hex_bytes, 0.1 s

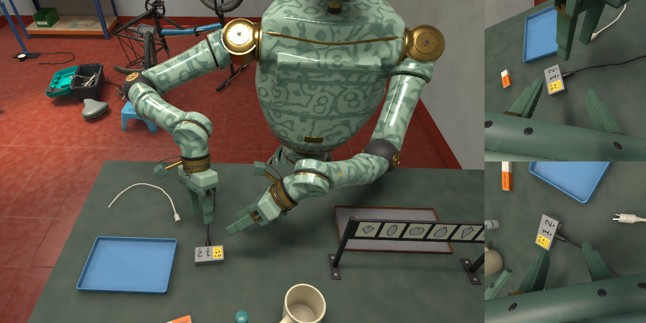R -106 664 489, 5 91 -42, -62 36 70, 50. L -16 654 458, -76 64 -8, 30 46 84, 65. Camera 751, -1 70 71, 100 1 0

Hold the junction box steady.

7F580B8108067F971B8B97E27E28247FD80877068B
